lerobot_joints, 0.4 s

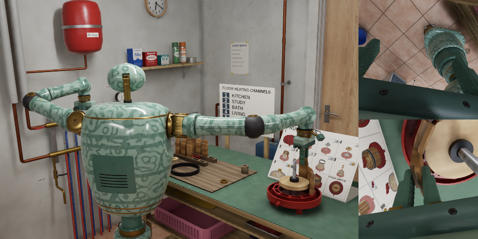R joints 84 108 -81 64 -121 109 46, 177 -769 175, 1 -1 -100, -82 57 -1, 13. L joints 156 73 -132 117 153 -122 81, 361 375 295, 0 0 -100, 0 -100 0, 110. Torso joints 383. Base. Camera -1390 -565 714, 95 22 -21, 22 -98 -3
{"right_j1.pos": 84.2, "right_j2.pos": 107.8, "right_j3.pos": -80.9, "right_j4.pos": 64.0, "right_j5.pos": -121.4, "right_j6.pos": 109.1, "right_j7.pos": 46.1, "right_grip.pos": 12, "left_j1.pos": 155.7, "left_j2.pos": 72.9, "left_j3.pos": -132.1, "left_j4.pos": 116.6, "left_j5.pos": 153.4, "left_j6.pos": -121.8, "left_j7.pos": 81.1, "left_grip.pos": 100, "t1.pos": 382.6, "forward.pos": 0.0, "left.pos": 0.0, "turn_left.pos": 0.0}

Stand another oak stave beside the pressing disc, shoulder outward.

{"right_j1.pos": 84.5, "right_j2.pos": 108.2, "right_j3.pos": -81.5, "right_j4.pos": 64.4, "right_j5.pos": -121.0, "right_j6.pos": 108.5, "right_j7.pos": 46.5, "right_grip.pos": 0, "left_j1.pos": 155.7, "left_j2.pos": 72.9, "left_j3.pos": -132.1, "left_j4.pos": 116.6, "left_j5.pos": 153.3, "left_j6.pos": -121.9, "left_j7.pos": 81.1, "left_grip.pos": 100, "t1.pos": 382.6, "forward.pos": 0.0, "left.pos": 0.1, "turn_left.pos": 0.0}
